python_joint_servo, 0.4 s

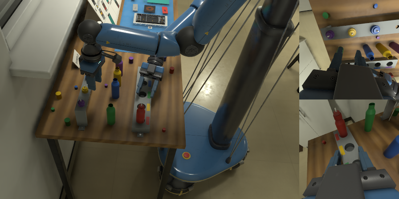R joints -43 -1 67 72 -29 -88, 351 175 66, 22 84 -50, 97 -25 0, 50. L joints 2 17 81 0 -99 -19, 543 234 162, 0 0 -100, -29 -96 0, 36. Torso joints 765. Base. Camera 367 957 891, -3 -67 -74, -100 -4 8
right.servo_j([-0.743, -0.025, 1.163, 1.262, -0.513, -1.531])
right.gripper.move(0.050)
left.servo_j([0.039, 0.304, 1.418, 0.000, -1.722, -0.330])
left.gripper.move(0.036)
torso.move(0.765)
base.move(0.000, 0.000, 0.000)

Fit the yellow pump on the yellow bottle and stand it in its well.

left.servo_j([0.011, 0.427, 1.209, 0.000, -1.632, 0.358])
